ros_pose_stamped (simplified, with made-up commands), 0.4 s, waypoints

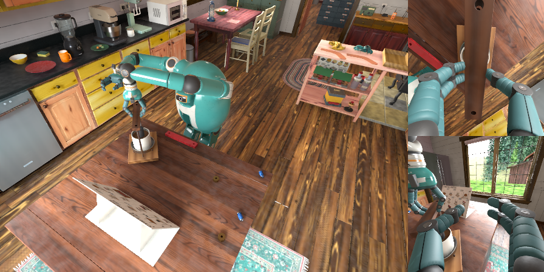R 537 -163 1246, 73 68 1, 68 -73 3, 40, tips 0 -29 146, 12 28 147, -12 28 147. L 518 56 1176, 6 9 -99, 84 -54 1, 31, tips 0 23 145, 12 -24 146, -12 -24 146. Base. Camera 944 973 1898, -53 -51 -67, -71 70 3
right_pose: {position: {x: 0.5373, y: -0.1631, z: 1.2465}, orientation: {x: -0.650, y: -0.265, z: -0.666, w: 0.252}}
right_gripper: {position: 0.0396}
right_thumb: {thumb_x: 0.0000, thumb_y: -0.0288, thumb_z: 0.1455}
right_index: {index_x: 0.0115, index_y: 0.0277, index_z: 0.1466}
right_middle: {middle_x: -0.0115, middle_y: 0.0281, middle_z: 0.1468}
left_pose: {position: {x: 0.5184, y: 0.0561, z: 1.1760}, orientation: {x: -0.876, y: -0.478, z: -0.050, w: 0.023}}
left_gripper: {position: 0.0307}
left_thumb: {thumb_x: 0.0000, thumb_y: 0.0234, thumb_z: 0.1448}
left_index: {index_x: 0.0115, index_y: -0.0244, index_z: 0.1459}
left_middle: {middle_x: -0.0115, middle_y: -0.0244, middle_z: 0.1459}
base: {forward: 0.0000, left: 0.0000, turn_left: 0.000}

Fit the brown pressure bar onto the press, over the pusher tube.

right_pose: {position: {x: 0.5372, y: -0.1632, z: 1.2465}, orientation: {x: -0.650, y: -0.265, z: -0.666, w: 0.252}}
right_gripper: {position: 0.0404}
right_thumb: {thumb_x: 0.0000, thumb_y: -0.0290, thumb_z: 0.1455}
right_index: {index_x: 0.0115, index_y: 0.0276, index_z: 0.1465}
right_middle: {middle_x: -0.0115, middle_y: 0.0282, middle_z: 0.1468}
left_pose: {position: {x: 0.5182, y: 0.0562, z: 1.1660}, orientation: {x: -0.877, y: -0.478, z: -0.050, w: 0.024}}
left_gripper: {position: 0.0162}
left_thumb: {thumb_x: 0.0000, thumb_y: -0.0078, thumb_z: 0.1298}
left_index: {index_x: 0.0115, index_y: 0.0033, index_z: 0.1341}
left_middle: {middle_x: -0.0115, middle_y: 0.0033, middle_z: 0.1342}
base: {forward: 0.0001, left: -0.0001, turn_left: 0.000}
